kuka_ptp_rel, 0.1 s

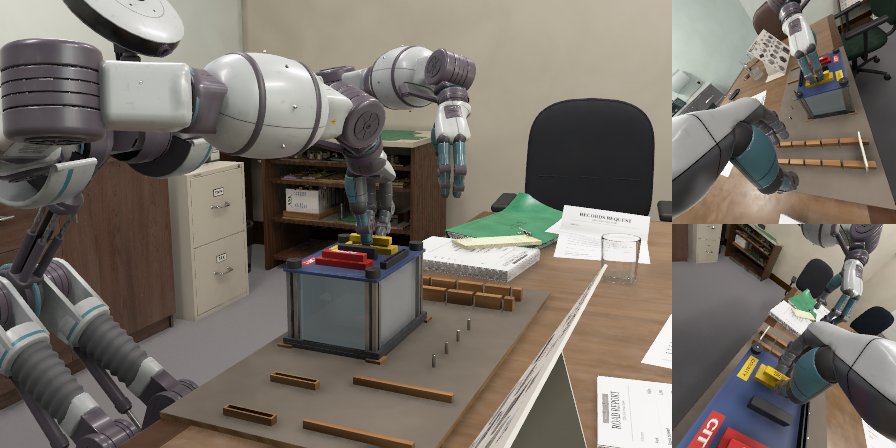R joints 142 39 -103 108 121 -47 -33, 658 32 925, 0 5 -100, -1 100 5, 10, tips 22 43 153, 33 74 155, 9 74 154. L joints 143 69 -98 105 115 -63 -30, 709 306 972, 0 0 -100, -46 89 0, 62, tips 22 -17 153, 34 -99 155, 9 -99 155. Torso joints 282. Base. Camera 1177 -1154 1223, -43 88 -21, 90 44 -1

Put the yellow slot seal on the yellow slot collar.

R: PTP_REL {A1 0.10, A2 -0.03, A3 -0.07, A4 0.11, A5 -0.32, A6 0.03, A7 0.10}
R: GRIP(0.0)
L: GRIP(61.3)
